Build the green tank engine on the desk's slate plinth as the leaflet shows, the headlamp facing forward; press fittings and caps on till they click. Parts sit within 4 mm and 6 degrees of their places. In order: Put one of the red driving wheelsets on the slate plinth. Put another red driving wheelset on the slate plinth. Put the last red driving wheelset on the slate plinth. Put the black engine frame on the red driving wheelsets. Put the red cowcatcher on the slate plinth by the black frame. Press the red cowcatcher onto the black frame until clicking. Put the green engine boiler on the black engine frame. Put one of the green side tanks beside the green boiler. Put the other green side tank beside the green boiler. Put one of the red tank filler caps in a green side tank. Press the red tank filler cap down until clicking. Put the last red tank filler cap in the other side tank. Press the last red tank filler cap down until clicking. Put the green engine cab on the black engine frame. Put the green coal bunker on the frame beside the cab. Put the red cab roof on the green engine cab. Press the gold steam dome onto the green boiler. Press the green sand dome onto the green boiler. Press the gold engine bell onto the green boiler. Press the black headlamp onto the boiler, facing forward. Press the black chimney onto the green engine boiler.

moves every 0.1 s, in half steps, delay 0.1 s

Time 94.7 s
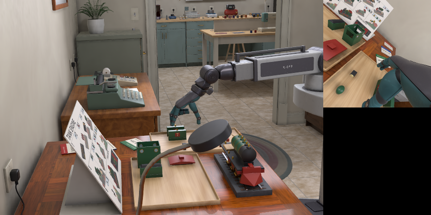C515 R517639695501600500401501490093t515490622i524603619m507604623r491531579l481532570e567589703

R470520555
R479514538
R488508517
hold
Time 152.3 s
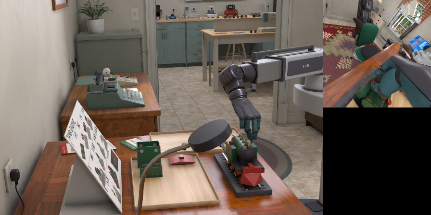C515 R573627611502600498536497407007t515536622i523558622m506558623r492529565l483531557e577581648

R499510498l501500500
R497510499t500508497r500500497l501500499
hold
hold
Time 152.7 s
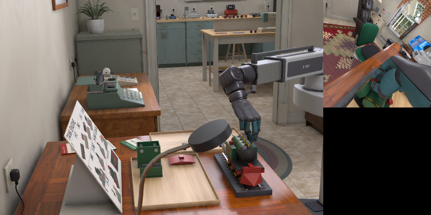C515 R573629611502600498536497407006t515536622i524557622m506558623r492529565l483531558e576582648

hold
R498508496
R498510496
R499510498
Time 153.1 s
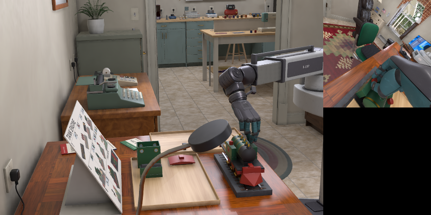C515 R573630611503600498536497407006t515536622i524557622m506558623r492529565l483531557e576583648

R499508498
hold
hold
Rt500504499i499499500m500497499r500500499
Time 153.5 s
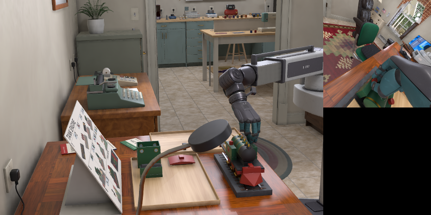C515 R573630611502600498536497407006t515537621i524558622m506558623r492529565l483531557e576583648

Rt500500501i500499500m500501500r500500501
Rt500499500i500501500r499500500
Rm500501500r500500499
Rt500499499i500502500m500501500r500500499
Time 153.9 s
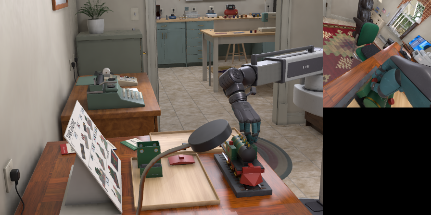C515 R573630611502600498536497407009t515535622i524559622m506559623r492529565l483531557e576583648

Ri500502500m500501500
Rt500494500i500506500m500505500r500500501l500500501
Rt500491500i500511500m500510499r499501505l500499505
Rr499501506l500501509
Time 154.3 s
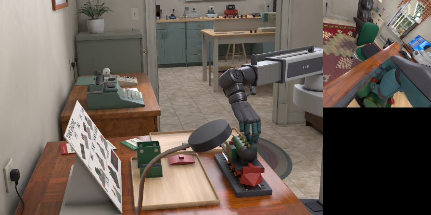C515 R573630611502600498536497407016t515532622i524563622m506562623r493529566l483531558e576583648

Ri500506501l500501506
Rm500502500r500501503l500501503
Rr500501503l500501502
Ri500499500l500501502
